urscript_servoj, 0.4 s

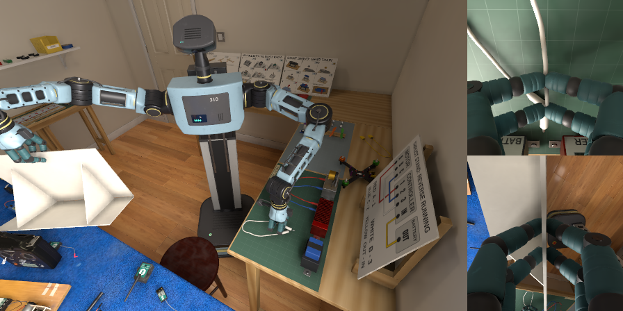R joints 150 63 -141 62 -74 115 -10, 405 -550 391, -17 0 -98, -98 0 17, 0, tips 19 -6 130, 19 6 130, -19 6 130, -19 -6 130. L joints 83 51 -113 95 78 -63 19, 475 264 13, 4 5 -100, -87 50 -1, 0, tips 19 6 109, 19 -7 109, -19 -7 109, -19 6 109. Torso joints 721. Base. Camera 986 129 800, -78 -3 -62, 2 100 -8
servoj([2.6231, 1.1048, -2.4595, 1.0901, -1.2903, 2.0149, -0.1775]) # right
rq_move(255) # right
set_thumb([0.019, -0.006, 0.130]) # right
set_index([0.019, 0.006, 0.130]) # right
set_middle([-0.019, 0.006, 0.130]) # right
set_ring([-0.019, -0.006, 0.130]) # right
servoj([1.4547, 0.8865, -1.9662, 1.6661, 1.3651, -1.1073, 0.3400]) # left
rq_move(255) # left
set_thumb([0.019, 0.006, 0.109]) # left
set_index([0.019, -0.007, 0.109]) # left
set_middle([-0.019, -0.007, 0.109]) # left
set_ring([-0.019, 0.006, 0.109]) # left
set_torso([0.721])
set_base([0.000, 0.000, 0.0000])

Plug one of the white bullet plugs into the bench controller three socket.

servoj([2.6234, 1.1014, -2.4584, 1.0869, -1.2897, 2.0167, -0.1785]) # right
set_thumb([0.019, 0.022, 0.112]) # right
set_index([0.019, -0.035, 0.089]) # right
set_middle([-0.019, -0.036, 0.088]) # right
set_ring([-0.018, 0.034, 0.095]) # right
servoj([1.4963, 1.0971, -2.0503, 1.9053, 1.2718, -1.0905, 0.3885]) # left
set_thumb([0.019, 0.001, 0.105]) # left
set_index([0.019, 0.002, 0.103]) # left
set_middle([-0.019, 0.001, 0.103]) # left
set_ring([-0.019, -0.001, 0.103]) # left
set_base([0.000, 0.000, 0.0003])
